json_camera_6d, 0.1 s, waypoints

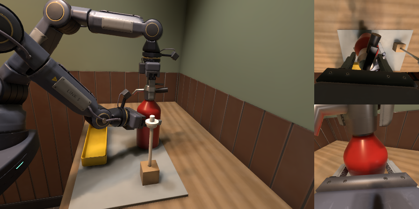R -28 54 702, 72 8 69, 65 29 -70, 93. L -27 -43 663, -6 94 33, 16 34 -93, 63. Base. Camera 412, 6 -94 -33
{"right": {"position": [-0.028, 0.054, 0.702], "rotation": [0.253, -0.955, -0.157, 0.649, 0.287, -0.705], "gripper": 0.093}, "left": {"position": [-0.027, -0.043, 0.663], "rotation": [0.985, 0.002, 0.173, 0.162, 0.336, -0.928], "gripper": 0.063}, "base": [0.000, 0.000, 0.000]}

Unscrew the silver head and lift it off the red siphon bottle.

{"right": {"position": [-0.029, 0.054, 0.702], "rotation": [0.251, -0.955, -0.158, 0.649, 0.287, -0.705], "gripper": 0.082}, "left": {"position": [-0.028, -0.043, 0.663], "rotation": [0.986, 0.004, 0.168, 0.157, 0.334, -0.929], "gripper": 0.063}, "base": [-0.001, 0.000, 0.000]}
